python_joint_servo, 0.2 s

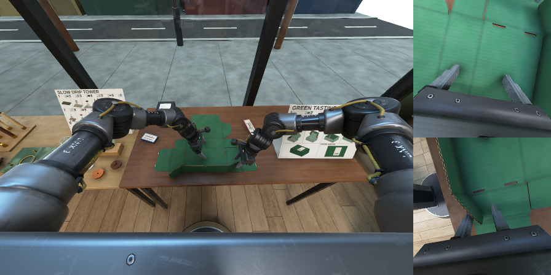R joints 81 32 -115 102 -45 -6 -115, 471 -160 45, -1 31 -95, 100 0 0, 40. L joints 77 9 -116 68 -37 10 -117, 567 13 18, 0 -43 -90, -100 0 0, 98. Torso joints 787. Base. Head 0 52. Camera 123 0 696, 62 0 -79, 0 -100 0
right.servo_j([1.419, 0.565, -2.011, 1.779, -0.791, -0.097, -2.007])
right.gripper.move(0.040)
left.servo_j([1.347, 0.157, -2.020, 1.181, -0.654, 0.181, -2.049])
left.gripper.move(0.098)
torso.move(0.787)
base.move(0.000, 0.000, 0.000)
head.move(0.002, 0.906)

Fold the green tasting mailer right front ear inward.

right.servo_j([1.418, 0.463, -1.990, 1.647, -0.807, -0.040, -2.004])
left.servo_j([1.335, 0.150, -2.026, 1.164, -0.648, 0.182, -2.058])
left.gripper.move(0.100)
